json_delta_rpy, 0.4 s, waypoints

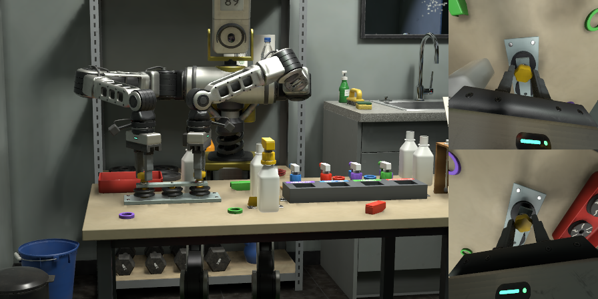R 480 -238 75, 0 0 -100, -77 -64 0, 35. L 457 -84 76, 0 0 -100, 99 -16 0, 35. Base. Camera 2453 14 464, -99 -1 -16, -1 100 0

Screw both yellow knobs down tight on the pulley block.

{"right": {"position": {"x": 0.1, "y": 0.0, "z": 0.4}, "rotation": {"roll": 0.0, "pitch": 0.0, "yaw": -51.5}, "grip": 0.23}, "left": {"position": {"x": 0.1, "y": -0.2, "z": 0.2}, "rotation": {"roll": 0.0, "pitch": 0.0, "yaw": -51.6}, "grip": 0.00}}
